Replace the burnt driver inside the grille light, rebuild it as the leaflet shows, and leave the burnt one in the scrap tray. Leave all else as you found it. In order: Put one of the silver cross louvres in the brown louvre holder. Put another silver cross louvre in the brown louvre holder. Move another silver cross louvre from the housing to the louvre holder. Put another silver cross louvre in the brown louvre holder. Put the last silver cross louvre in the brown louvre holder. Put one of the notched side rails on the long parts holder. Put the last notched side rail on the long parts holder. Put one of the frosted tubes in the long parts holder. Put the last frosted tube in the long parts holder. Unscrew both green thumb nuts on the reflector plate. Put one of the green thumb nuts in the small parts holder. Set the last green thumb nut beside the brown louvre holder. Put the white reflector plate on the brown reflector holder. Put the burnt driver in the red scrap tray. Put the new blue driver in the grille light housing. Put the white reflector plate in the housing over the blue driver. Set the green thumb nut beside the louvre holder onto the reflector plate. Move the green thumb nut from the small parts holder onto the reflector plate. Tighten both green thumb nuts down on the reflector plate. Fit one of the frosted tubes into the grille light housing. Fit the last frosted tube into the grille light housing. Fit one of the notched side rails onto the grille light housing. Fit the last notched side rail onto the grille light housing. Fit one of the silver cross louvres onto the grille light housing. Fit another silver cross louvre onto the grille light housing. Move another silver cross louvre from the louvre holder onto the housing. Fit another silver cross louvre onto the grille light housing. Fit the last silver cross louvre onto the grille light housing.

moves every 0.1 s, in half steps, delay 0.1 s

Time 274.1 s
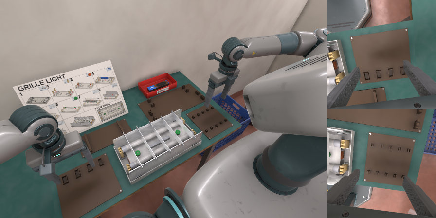C548 R567638395500600500585500553100e652567400 L430641307500600500415500447099e390563233

R501500498
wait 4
R499498497
hold
hold
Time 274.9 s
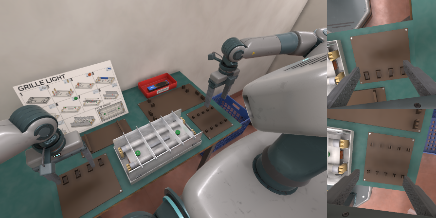C548 R567638395500600500585500553100e652567401 L430641307500600500415500447099e390563233

hold
hold
hold
hold
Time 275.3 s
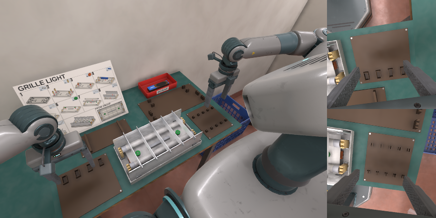C548 R567638395500600500585500553100e652567401 L430641307500600500415500447099e390563233

hold
hold
hold
hold
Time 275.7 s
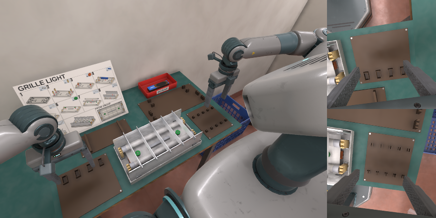C548 R567638395500600500585500553100e652567401 L430641307500600500415500447099e390563233

done
